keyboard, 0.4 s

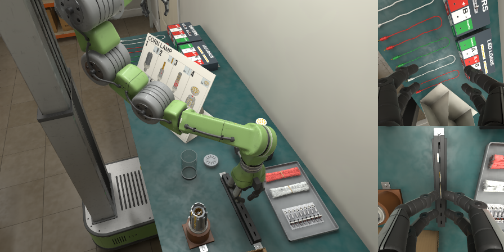R 162 781 461, 0 100 0, 95 0 31, 7, tips 18 -11 147, 18 12 147, -18 13 146, -18 -12 147. L -165 617 1378, 9 99 -4, 99 -10 -8, 80, tips 18 48 147, 18 -48 147, -18 -48 147, -18 48 147. Base. Camera 1656, -1 72 69, 100 1 0

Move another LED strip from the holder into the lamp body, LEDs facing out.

R> f2 x7 thumb 0 5 0 index 0 -3 0 middle 0 -5 0 ring 0 5 0
